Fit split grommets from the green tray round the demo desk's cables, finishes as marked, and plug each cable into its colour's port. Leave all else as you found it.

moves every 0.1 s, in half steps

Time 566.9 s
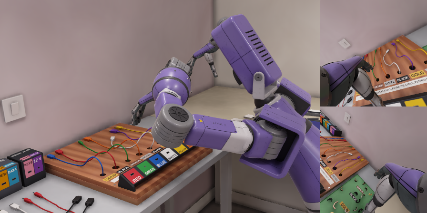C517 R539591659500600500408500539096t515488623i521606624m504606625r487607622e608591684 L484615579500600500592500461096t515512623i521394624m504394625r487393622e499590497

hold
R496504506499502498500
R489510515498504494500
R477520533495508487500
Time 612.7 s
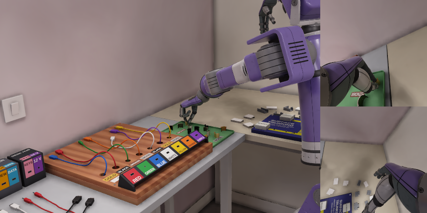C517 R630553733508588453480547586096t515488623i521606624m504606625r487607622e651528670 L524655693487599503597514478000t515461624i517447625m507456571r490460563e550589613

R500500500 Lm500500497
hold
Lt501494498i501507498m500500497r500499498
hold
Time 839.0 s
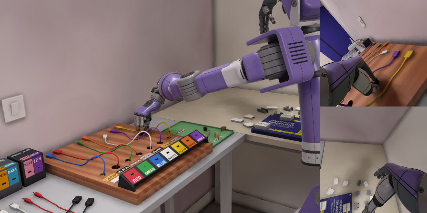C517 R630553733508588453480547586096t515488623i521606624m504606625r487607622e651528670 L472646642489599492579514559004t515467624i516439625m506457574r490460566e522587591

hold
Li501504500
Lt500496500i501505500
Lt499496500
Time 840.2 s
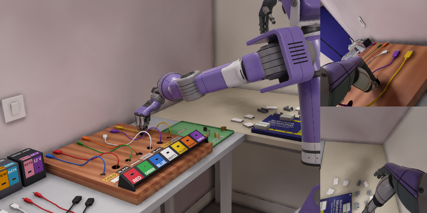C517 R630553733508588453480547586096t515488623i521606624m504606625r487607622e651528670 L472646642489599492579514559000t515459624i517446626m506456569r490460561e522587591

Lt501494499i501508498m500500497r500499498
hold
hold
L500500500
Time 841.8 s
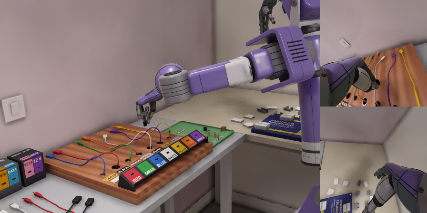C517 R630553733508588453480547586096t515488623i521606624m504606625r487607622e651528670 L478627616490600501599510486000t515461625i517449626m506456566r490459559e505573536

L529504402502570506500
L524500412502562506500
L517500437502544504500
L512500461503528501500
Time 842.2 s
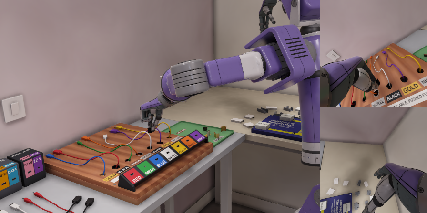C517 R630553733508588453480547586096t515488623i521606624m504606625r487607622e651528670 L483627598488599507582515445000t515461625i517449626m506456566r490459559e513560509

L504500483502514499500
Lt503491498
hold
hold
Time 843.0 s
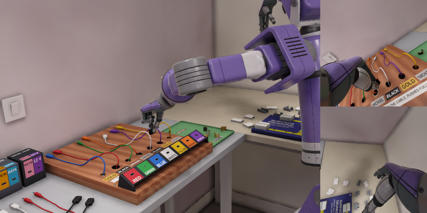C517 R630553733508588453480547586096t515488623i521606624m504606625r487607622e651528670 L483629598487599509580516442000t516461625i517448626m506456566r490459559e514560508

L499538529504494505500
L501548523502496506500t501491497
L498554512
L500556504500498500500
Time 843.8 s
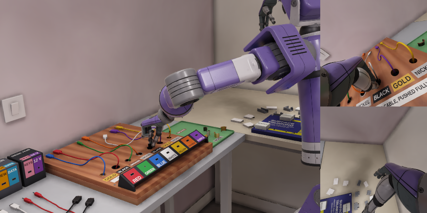C517 R630553733508588453480547586096t515488623i521606624m504606625r487607622e651528670 L482646604486599504582514444000t516461625i516448626m506456566r490459559e509570519

hold
hold
L498500501499506498500
L496502502500512494500
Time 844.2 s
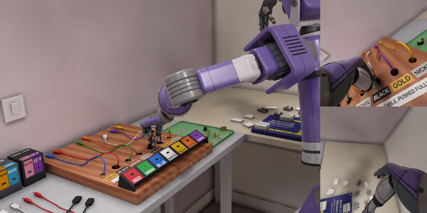C517 R630553733508588453480547586096t515488623i521606624m504606625r487607622e651528670 L482646604488599503581511442000t516461625i516448626m506456566r490459559e509570519

hold
L498502501t500491498i501507498
hold
L499502503499502503500
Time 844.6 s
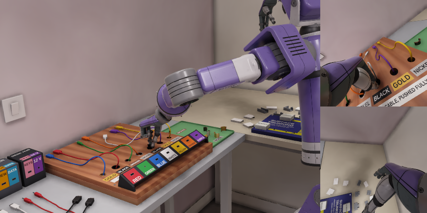C517 R630553733508588453480547586096t515488623i521606624m504606625r487607622e651528670 L482646605490599503579510439000t515461625i517448626m506456566r490459559e509570519

L500502504495502504500
L502502504494500507500
L503500503496500506500
L503500503498500505500
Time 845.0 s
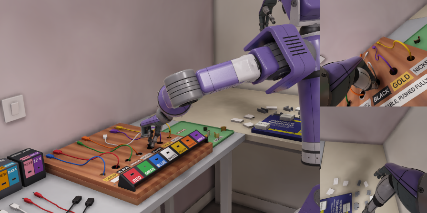C517 R630553733508588453480547586096t515488623i521606624m504606625r487607622e651528670 L482646605486599500578511438000t514461626i517448626m506456566r490459559e509571520

L503502501502500506500
hold
L501504497503500503500
L499504498504500500500
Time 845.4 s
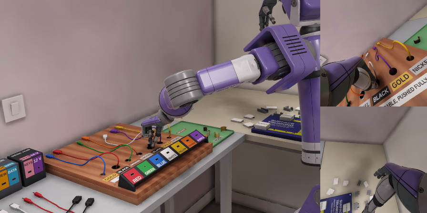C517 R630553733508588453480547586096t515488623i521606624m504606625r487607622e651528670 L482647605483599502578514439000t514461626i517448626m506456566r490459559e509571520

L497504497508500492500
L494504496508500484500
L494506496501498476500
L493504499491498473500
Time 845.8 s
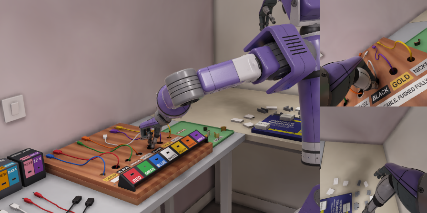C517 R630553733508588453480547586096t515488623i521606624m504606625r487607622e651528670 L481648605494600505579508440000t514461625i517448626m506456566r490459559e509570519

L494504502485500474500
L494504502479500476500
L495506504477500475500
L497506503477500475500e486506540
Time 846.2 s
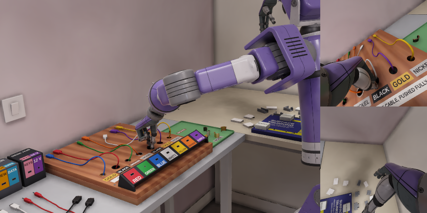C517 R630553733508588453480547586096t515488623i521606624m504606625r487607622e651528670 L481648605512599491579485440000t514461626i517448626m506456566r490459559e508571524

L499504503484500483500
hold
hold
hold
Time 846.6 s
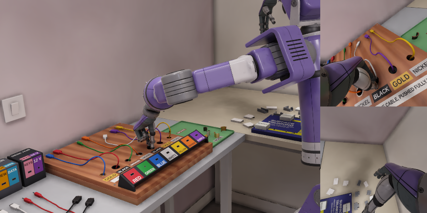C517 R630553733508588453480547586096t515488623i521606624m504606625r487607622e651528670 L481648605520597484577475442000t514461626i516448626m506456566r490459559e506571528

Lt502491497i501506498
Lt501497498i500500499m500500503r500501503
Lt501503499i499493500m500500506r500501506
Lt501505499i499491500m500500506
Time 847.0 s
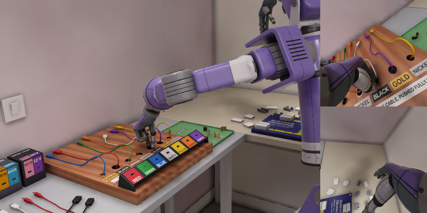C517 R630553733508588453480547586096t515488623i521606624m504606625r487607622e651528670 L481648605520597484577475442000t514464625i516446626m506457571r490460564e506571528

Lt501505499i499489499m500500505r500500504
Li499490499
Lt501501500i499491500
Li498491501
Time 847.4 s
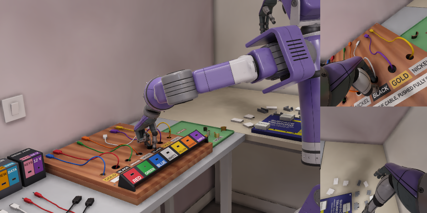C517 R630553733508588453480547586096t515488623i521606624m504606625r487607622e651528670 L481649604520597484577474442003t515468624i516442623m506457574r490460566e507571528

Li498491502
Li498490503
L499498503i498490504
L501496502t499500500i498490504
L501494502i498490503
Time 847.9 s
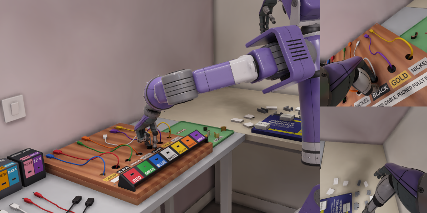C517 R630553733508588453480547586096t515488623i521606624m504606625r487607622e651528670 L482648604520597484577474442004t515467624i515439625m506457574r490460566e507571527

L499494503
L497488503
L497478503
L498472501
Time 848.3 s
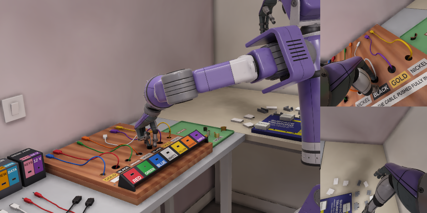C517 R630553733508588453480547586096t515488623i521606624m504606625r487607622e651528670 L482646605520597484577475442008t515467624i515433627m506457575r490460566e507570527

L505478491i500501500
L508484488i501506499
L507490491i501507499
L504496494
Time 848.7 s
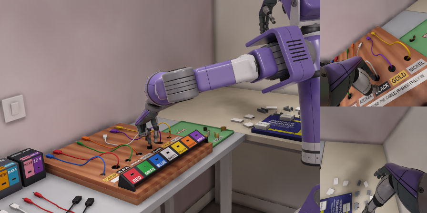C517 R630553733508588453480547586096t515488623i521606624m504606625r487607622e651528670 L483642603520597484577475442006t515467624i515437626m506457574r490460566e507569524

hold
hold
hold
L500502500501504502500t501495500i501506500
L498502501503508501500
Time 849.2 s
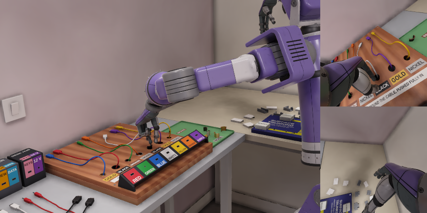C517 R630553733508588453480547586096t515488623i521606624m504606625r487607622e651528670 L483642602519597484577475441003t515466624i516440626m506457574r490460566e507568524

L495504504503514503500t500495500i501507500
L494506507505522507500t500495500i501506499
L494508507507528506500t500496500
L492508506509528505500t500495500
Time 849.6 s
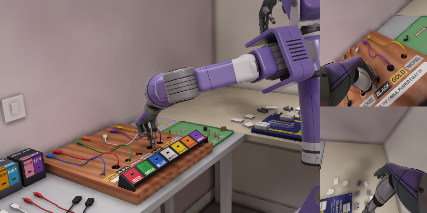C517 R630553733508588453480547586096t515488623i521606624m504606625r487607622e651528670 L482643604514598485568480429000t515461625i517448626m506457574r490460566e508568523

L493508505507522506500t500496498i500506498m500500499r500500499
L497510503503514503500t500496498m500500497r500500497
L498510501t500494498i501508498
L500508500t501489496i502512496m500500497r500500497
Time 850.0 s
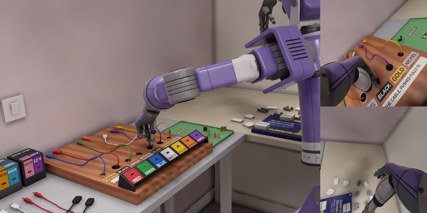C517 R630553733508588453480547586096t515488623i521606624m504606625r487607622e651528670 L481645604510599487559484421000t515460624i517449625m506457572r490460564e508569522

L502508499t502487495i503514494m500500497r500500497
L502510499t502487495m500500497r500500497
L502512499m500500497r500500497
L504514498t501488496i499511495m500500497r500500497
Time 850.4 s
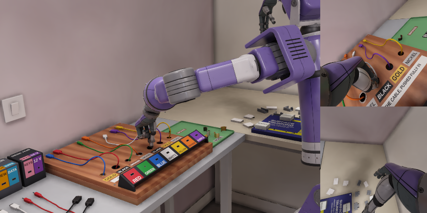C517 R630553733508588453480547586096t515488623i521606624m504606625r487607622e651528670 L481647604509599488559484421000t516460624i521451625m506456568r490459559e508569523

L504516498t501489496i498510496m500500497r500499497
L504516498t500493498i498507498m500499498r500499499
L504512498t502493498i500507497
Lt503492497i501509496
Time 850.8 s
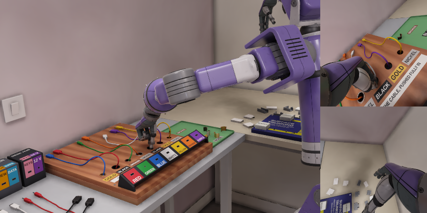C517 R630553733508588453480547586096t515488623i521606624m504606625r487607622e651528670 L481648604510599487559484421000t513459624i518452625m506456565r490459558e508570523

Lt503488497i501511496r500499500
L502504499t504485496i501511496m500500499
Lt505484495i502512495r499499499
Lt505483495m500500498
Lr500499498
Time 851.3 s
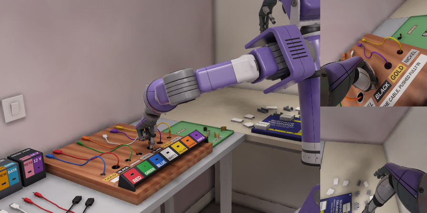C517 R630553733508588453480547586096t515488623i521606624m504606625r487607622e651528670 L481649604510599487559484421000t511460625i517453624m506455564r489457557e508570523

hold
hold
L501500497t505489496i501506497m500500502r500501502
L501498497t505500498i499493501m500501507r500503506
L500490500t504507500i498486502m500501508r500502506
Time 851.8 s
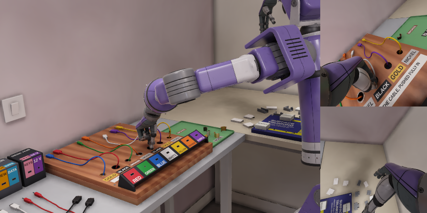C517 R630553733508588453480547586096t515488623i521606624m504606625r487607622e651528670 L481648604510599487559484421000t512460624i517449625m506456568r490459560e508570523

L500484500t504508500i499489500m500501508r500502507
L503486497497500499500i499493500m500500505r500501505
L506492493497500497500i499496500
L505498491494500496500t500501500i500498500
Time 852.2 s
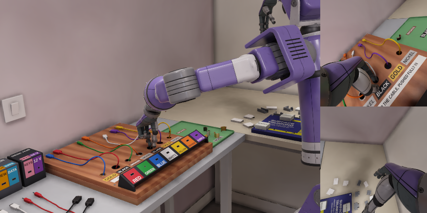C517 R630553733508588453480547586096t515488623i521606624m504606625r487607622e651528670 L482646603511598485559482421004t515467624i515439625m507457574r490460566e508569522

L503504492494500496500
L503510497i500501500
L501516497
L500516500
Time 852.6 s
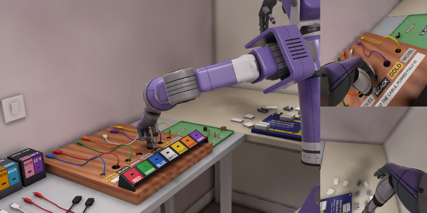C517 R630553733508588453480547586096t515488623i521606624m504606625r487607622e651528670 L482647602512598484559480422004t515467624i516441625m507457574r490460566e508569522

L501516497i500499500
L503520497
L503524497
L504524494i499495502
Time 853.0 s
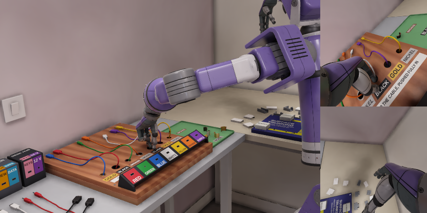C517 R630553733508588453480547586096t515488623i521606624m504606625r487607622e651528670 L482648603511598485559481422002t515467624i516444623m507457574r490460566e508570523

L506524493i499493503
L508524492i499491503
Li498490504
Li498488504
Li498487504
Li498486503
Li498485503
L508522492i498484504
L506518493i498483504
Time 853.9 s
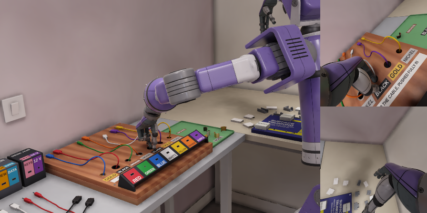C517 R630553733508588453480547586096t515488623i521606624m504606625r487607622e651528670 L482648603511598485559481422003t515467624i516443625m507457574r490460566e508570523

L506508493i498482504
L504498494i498482503
L496490495i498484502
L487480499502500499500i499495500
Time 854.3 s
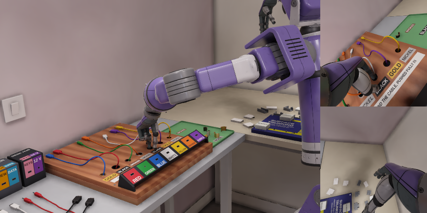C517 R630553733508588453480547586096t515488623i521606624m504606625r487607622e651528670 L483647602512598483559479422009t515467624i515430627m507457574r490460566e508569522

L477482507509500505500i499499500
L471492519515500511500i500505499
L471500529522500517500i501510498
L477502529524500521500i501509498
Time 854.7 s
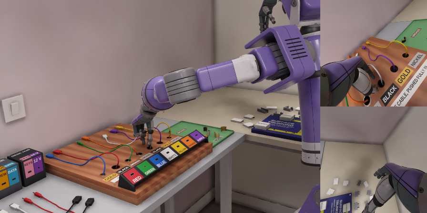C517 R630552733508588453480547586096t515488623i521606624m504606625r487607622e651528670 L477645606505600494560492420008t515468624i515434626m507457574r490460566e508569521

L491504521526500522500
L505504511528500521500
L513506505525500520500
L512506502521500515500
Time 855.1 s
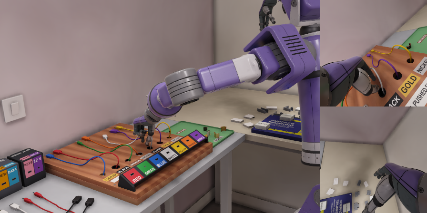C517 R630552733508588453480547586096t515488623i521606624m504606625r487607622e651528670 L476645610490599513559517421005t515468624i515439625m507457574r490460566e510569518

L507506501515500509500
L503504501
hold
L500502500
